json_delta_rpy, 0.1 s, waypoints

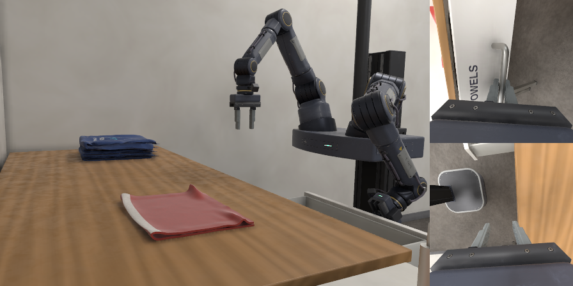R 455 -94 982, -1 0 -100, 100 -1 -1, 49. L 307 375 696, 82 -1 -57, -57 -1 -82, 12. Base. Camera 1153 1147 1086, -42 -90 -12, -91 42 1

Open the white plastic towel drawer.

{"right": {"position": {"x": 0.5, "y": -0.1, "z": -0.3}, "rotation": {"roll": 0.0, "pitch": 0.6, "yaw": 0.0}}, "left": {"position": {"x": -8.0, "y": 3.8, "z": 0.4}, "rotation": {"roll": 0.5, "pitch": 0.5, "yaw": -0.2}, "grip": 0.00}, "base": {"forward": -0.5, "left": -0.4, "turn_left": 0.0}}
